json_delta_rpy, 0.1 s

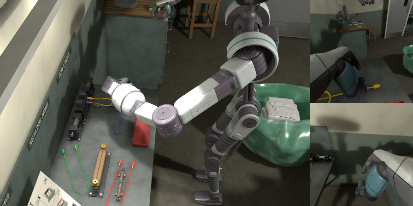R 518 -426 331, 11 43 -90, 97 -25 0, 11, tips 24 36 134, 26 81 135, 9 54 93. L 605 55 97, -40 -17 -90, -23 97 -9, 14, tips 24 -34 133, 26 -82 135, 9 -54 93. Base. Camera 327 1558 1464, 7 -73 -68, -99 -14 5

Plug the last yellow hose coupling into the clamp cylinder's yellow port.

{"left": {"position": {"x": -5.7, "y": -1.0, "z": -6.3}, "rotation": {"roll": 1.0, "pitch": 0.0, "yaw": -5.7}}}
